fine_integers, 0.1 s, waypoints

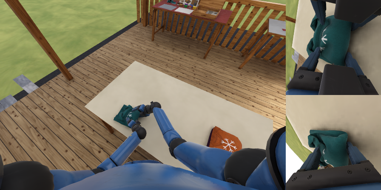R 539 23 42, 21 62 -75, -39 -65 -65, 75. L 458 72 43, 62 32 -71, -40 -65 -64, 75. Base. Head -3 54. Camera 102 -4 911, 58 -3 -81, -5 -100 0
53929,2340,4218,-23538,5796,-775,7525,45751,7165,4298,-23405,8320,-6982,7487,0,0,0,-510,9505

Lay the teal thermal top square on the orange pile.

53826,2186,4066,-23402,5745,-842,6137,45773,7115,4155,-23397,8286,-6998,5990,0,-20,3,-414,9524
